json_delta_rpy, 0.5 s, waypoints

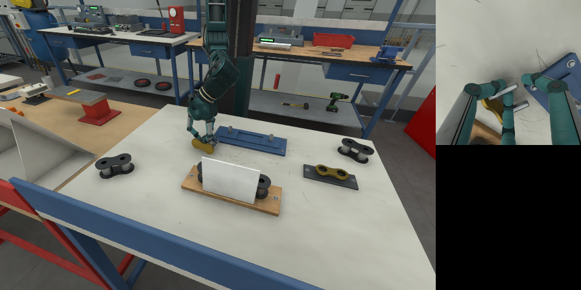R 428 151 24, 0 0 -100, -47 88 0, 25, tips 0 -14 153, 30 17 152, -12 7 150. Base. Camera 927 468 441, -71 -36 -61, -47 88 2

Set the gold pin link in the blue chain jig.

{"arm": {"position": {"x": 4.5, "y": -0.3, "z": 9.1}, "rotation": {"roll": 0.0, "pitch": -0.1, "yaw": 0.0}, "grip": 0.07, "thumb": {"thumb_x": 0.0, "thumb_y": 12.3, "thumb_z": -6.0}, "index": {"index_x": -0.3, "index_y": 0.4, "index_z": 0.0}, "middle": {"middle_x": 15.4, "middle_y": -8.3, "middle_z": -9.6}}}
